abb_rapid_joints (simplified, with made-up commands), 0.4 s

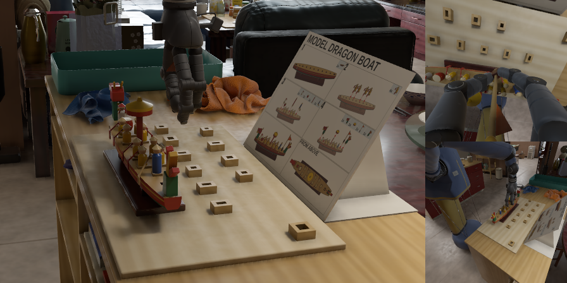R joints 126 36 -128 106 -67 22 -100, 763 -240 180, 2 0 -100, -25 -97 0, 26, tips 0 -16 177, 15 12 176, -15 52 178. Torso joints 630. Camera 41 -1227 525, 60 73 -32, 78 -62 2
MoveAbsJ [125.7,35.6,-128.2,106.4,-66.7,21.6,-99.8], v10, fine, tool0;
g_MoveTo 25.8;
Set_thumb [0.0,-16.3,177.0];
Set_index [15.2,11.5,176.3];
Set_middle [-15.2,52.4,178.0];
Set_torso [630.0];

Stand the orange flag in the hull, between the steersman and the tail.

MoveAbsJ [132.5,43.6,-133.9,116.9,-66.4,18.9,-137.3], v300, fine, tool0;
g_MoveTo 11.0;
Set_thumb [0.0,-9.3,174.2];
Set_index [15.2,1.4,172.2];
Set_middle [-15.2,52.0,178.0];
Set_torso [628.4];
